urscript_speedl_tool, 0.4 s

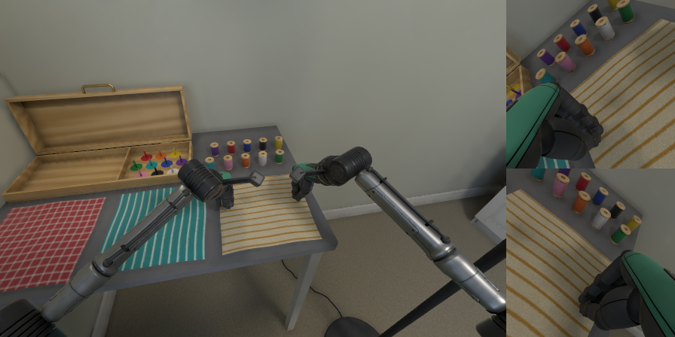R 124 467 434, -10 99 -1, -30 -2 95, 0, tips 14 40 124, 21 49 125, 4 49 125, -13 51 122, -27 53 109. L -66 469 404, 9 100 2, 3 2 -100, 0, tips 14 -43 124, 22 -50 126, 4 -49 124, -12 -51 122, -28 -90 109. Base. Head 0 32. Camera 1281, 0 65 76, 100 0 0

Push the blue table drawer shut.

speedl(in_tool([0.002, 0.000, -0.020, 0.00, 0.00, 0.00]), a=5) # right
rq_move(255) # right
set_thumb([-0.001, -0.001, -0.001]) # right
set_index([0.000, 0.000, 0.000]) # right
set_middle([0.000, 0.000, 0.000]) # right
set_ring([0.000, 0.000, 0.000]) # right
set_little([0.000, 0.000, 0.000]) # right
speedl(in_tool([0.001, 0.000, -0.021, 0.00, 0.00, 0.00]), a=5) # left
rq_move(255) # left
set_thumb([0.005, -0.023, -0.015]) # left
set_index([-0.003, 0.012, -0.006]) # left
set_middle([0.000, 0.007, -0.003]) # left
set_ring([0.000, 0.000, 0.000]) # left
set_little([0.000, 0.006, 0.003]) # left
set_base([0.000, 0.000, 0.000])
set_head([0.00, 0.00])
